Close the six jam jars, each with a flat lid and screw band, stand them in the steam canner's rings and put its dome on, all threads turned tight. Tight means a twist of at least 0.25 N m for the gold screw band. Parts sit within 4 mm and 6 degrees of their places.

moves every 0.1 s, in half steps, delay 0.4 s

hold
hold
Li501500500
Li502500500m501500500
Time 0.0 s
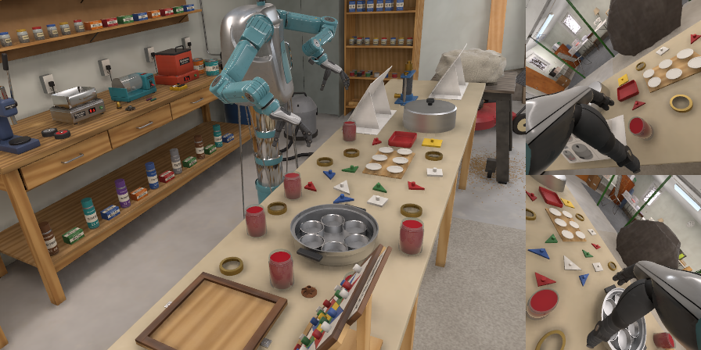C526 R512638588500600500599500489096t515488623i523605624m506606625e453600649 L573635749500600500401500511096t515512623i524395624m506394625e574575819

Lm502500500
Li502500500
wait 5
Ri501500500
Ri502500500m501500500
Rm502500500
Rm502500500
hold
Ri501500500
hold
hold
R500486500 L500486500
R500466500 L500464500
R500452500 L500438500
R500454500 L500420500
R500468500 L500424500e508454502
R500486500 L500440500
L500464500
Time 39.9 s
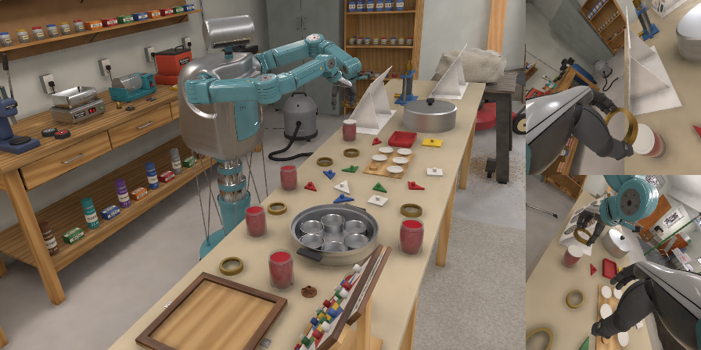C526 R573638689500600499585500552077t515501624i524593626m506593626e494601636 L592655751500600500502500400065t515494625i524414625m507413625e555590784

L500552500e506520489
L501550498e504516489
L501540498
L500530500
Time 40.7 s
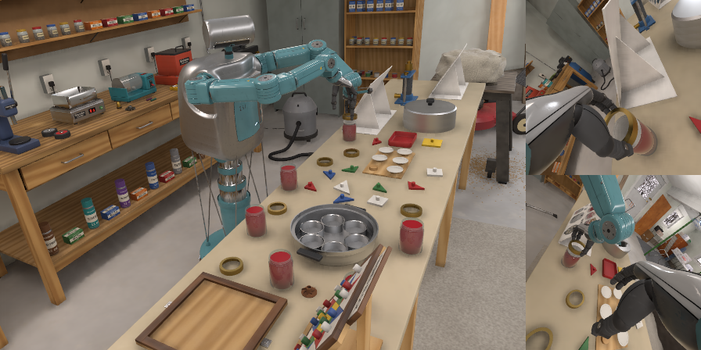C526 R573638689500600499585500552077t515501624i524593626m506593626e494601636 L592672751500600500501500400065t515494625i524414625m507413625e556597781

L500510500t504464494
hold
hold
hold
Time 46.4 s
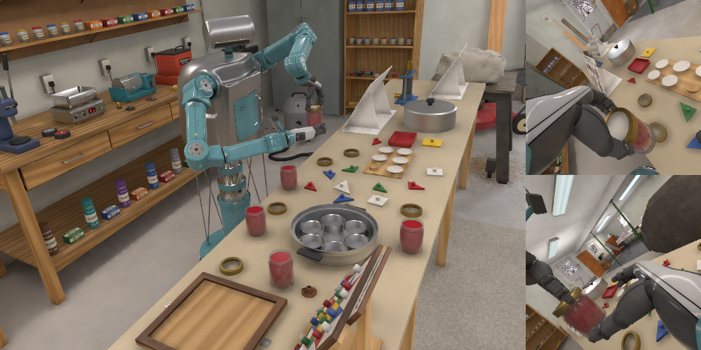C526 R534648655529508595596500471092t515493624i524601626m506600626e426650604 L541635680499600500437499423065t516494625i524414625m506413626e536570730

R515506564
R515504559
R513504550t501504500i500496500m500497500 Lt500464494
R513504546m500496500e553438473
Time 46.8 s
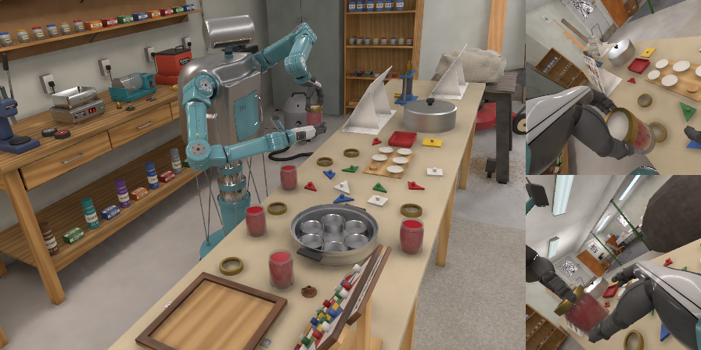C526 R535648659529509595596500471092t515493624i524601626m506600626e428650604 L541635680499600500437499423065t516494625i524414625m506413626e536570730

R510504541t500504500i500496500e563418468
R511504531t500504500i500497500m500496500e553428477
R506504527t500504500i500496500m500496500e540458494
R504504514497500501500t500504500m500496500e521484500
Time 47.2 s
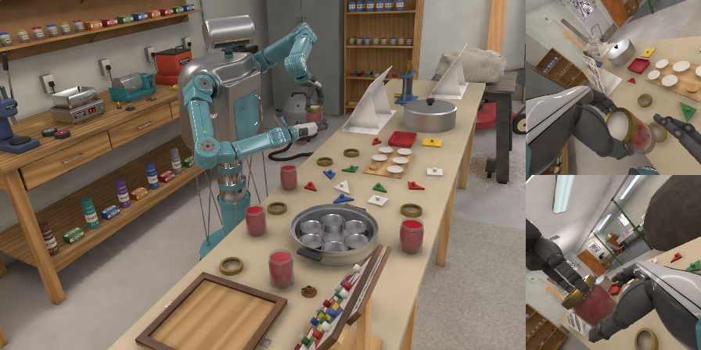C526 R538649673529508595596500471088t515496625i524598626m506599626e439643601 L541635680499600500437499423065t515494625i524414625m506413626e536570730

R501502504t500504500i500497500m500496500
Rt500504500i500497500m500495500
Rt500504500i500496500
Rt500504500m500495500
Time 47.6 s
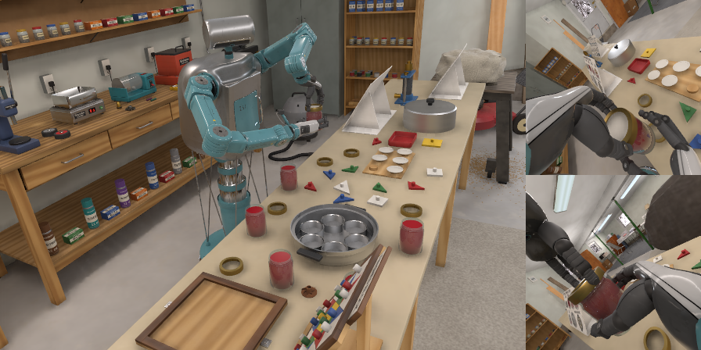C526 R540650679529508595596500471080t515500625i524594626m506595626e447634598 L541635680499600500437499423065t514494625i524414625m506413626e536570730

Ri500496500m500495500
Rt500499500m500495500
Ri500496500m500501500
Ri500496500
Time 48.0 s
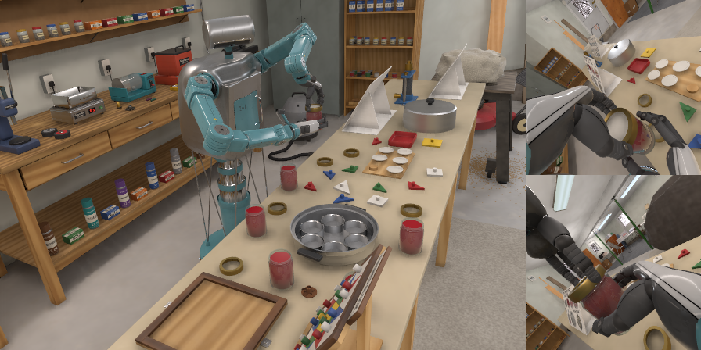C526 R540650679529509595596500471070t515504625i524590626m506590626e447633598 L541635680499600500437499423065t514494625i524414625m506413626e536570730

Rt500499500i500501500
Rt500510500i500497500m500494499
R499496504503496499500t501524499i499490500m500487498 L500498500501520498500e491478508
R501498504500492500500t502536494i499483498m500481496 L500498500501548498500
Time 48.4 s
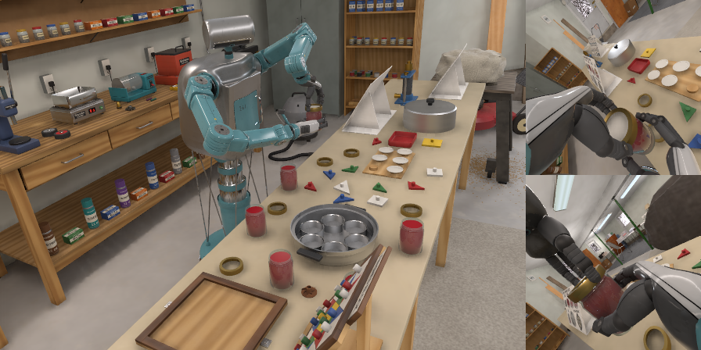C526 R540650679529509595596500471068t515504625i524586626m506587626e447633598 L541635680499600500437499423065t514494625i524414625m506413626e536570730

R503496511498486499500t502534495i499483499 L498496499500572500500t503465494i498519498e505470537
R504498506500486500500t502534494i499481498m500481496e466628575 L498498499499588502500
R502504492502486501500e471612577 L499500497499600502500e532494565
R502504488500486500500e492560552 L497500497499606502500
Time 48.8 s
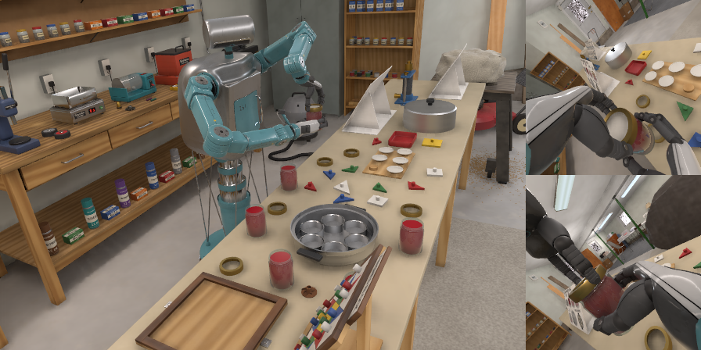C526 R540650680526509596596500474063t515508625i524586626m506586625e446638600 L541635680500600500425500433065t514494625i524414625m506413626e535567731

R501502496501484498500 L498498499500608500500
R502500501501484498500 L498496499498610499500
R502500501500484500500 L497498501499610502500e539526601
R504498499500484500500 L497498501499608502500
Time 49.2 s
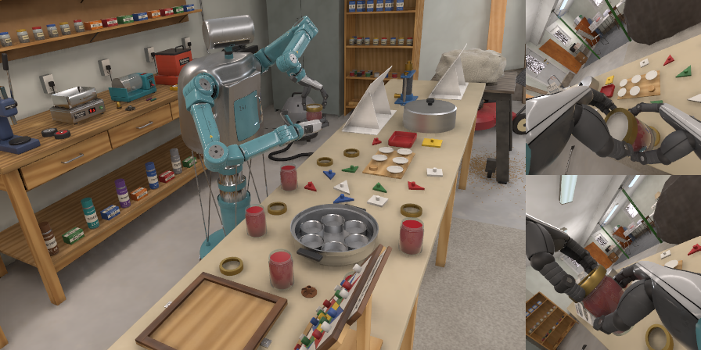C526 R540650679517509598598501482063t515507625i524585625m506585625e441655611 L541635680499600501401499487065t515494625i524414625m506413626e539565740

R504498499501484498500 L499496502499606502500
R503498499501484498500 L499498502499604502500e522544574
R503500499500484500500 L499498502499598502500
R503500499500486500500 L499498502499594502500
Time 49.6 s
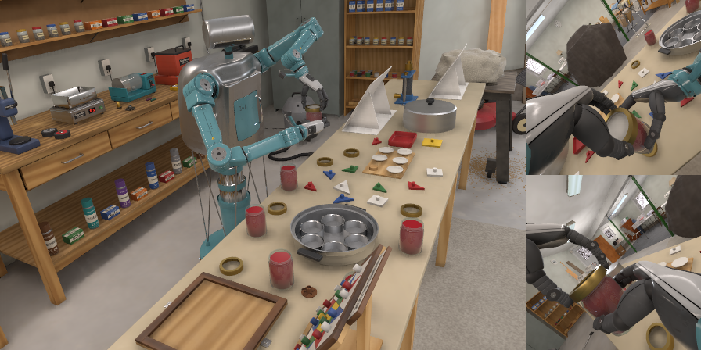C526 R540650679506509599600501494063t516507625i524585625m506585625e444659615 L540635680500600502421499561065t516494625i524414625m506413626e547568758

R503500499500486500500 L502498501499588502500
R503500499500490500500 L502498501499568502500e518556497
R501498498500492500500 L500496500501546503500e514552490
R500498500500494500500 L499496502502536501500t500465494m501517496e511548485
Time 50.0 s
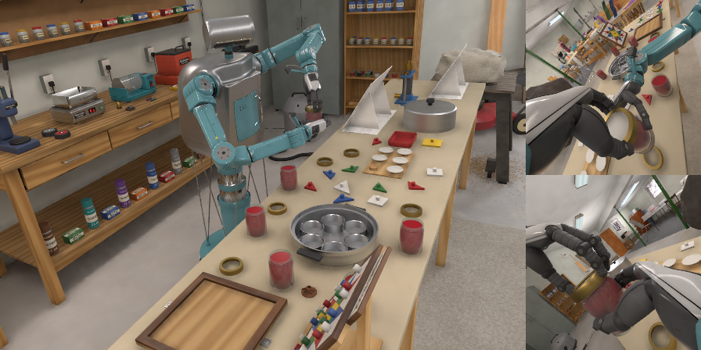C526 R541650679494509599600500506063t516507625i524585625m506585625e448658617 L540635680501600501482499598065t516493625i524414625m506413626e552577773

R500500500498494499500 L499498502502534501500
L499500502500534500500
R501500498500496500500 L500498500500534500500
R501500498500494500500 L500498500502534501500
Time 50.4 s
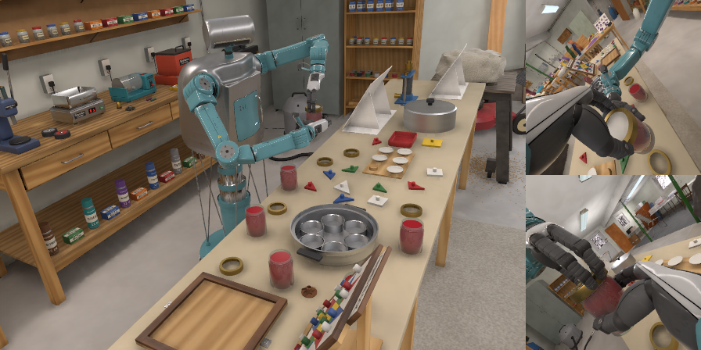C526 R541650679487508599599500513063t516507625i524585625m506585625e452658618 L540635680501600500526499596065t516494625i524414625m506413626e556588774

R501500498500494500500 L500498500502534501500
R500500500500494500500 L499498502501536498500
R500500500500494500500 L499496502501536498500
R500500500500494500500 L499496502503536499500
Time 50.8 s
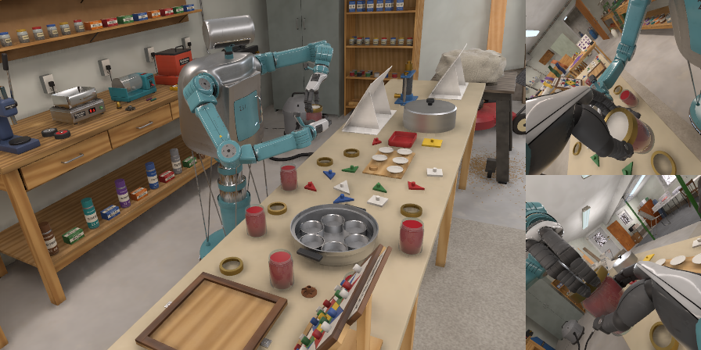C526 R541650679484509598599500516063t516507625i524585625m506585625e454657619 L540635680501600500552499585065t515493625i524414625m507413626e557596770

R501500498500494500500 L500498500502536501500e498502468
R500500500500492500500 L502498501501552498500
R502498501500488500500 L501498503501578498500
R502500501500484500500 L501498503503600499500e482502406
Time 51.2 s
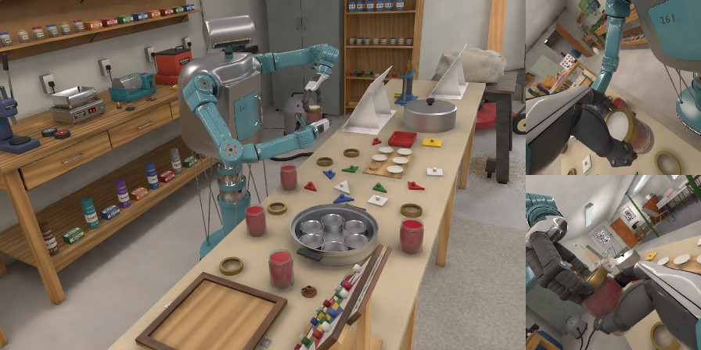C526 R541650679480509598598500520063t516507625i524585625m506585625e456657619 L540635681501600500570499572065t515493625i524414625m507413625e557598767

R503500499500482500500 L502500501503608499500
R502500501500482500500 L500498500501610498500e465476400
R501498503500482500500 L500498500501610498500e457458413
R501498503501486498500 L500496500501590498500e461456433
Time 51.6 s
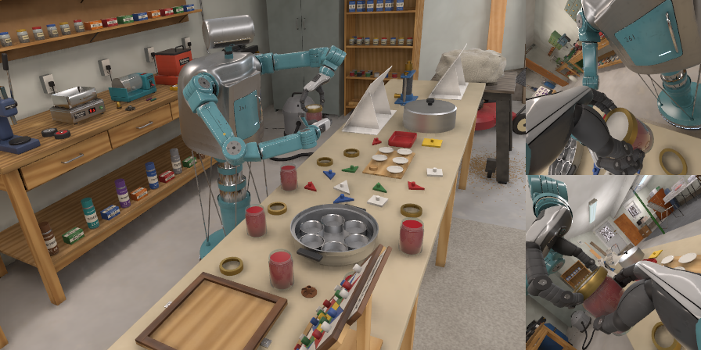C526 R541650679473509596596500527063t515507625i524585625m506585625e459655621 L540635681501600499594499534065t515493625i524414625m507412625e556600757

L500498500501554498500e475468460
R502500501498496499500 L501498503501528498500
L501498503501518498500e490482491
R500500500500498500500 L500498500501516498500
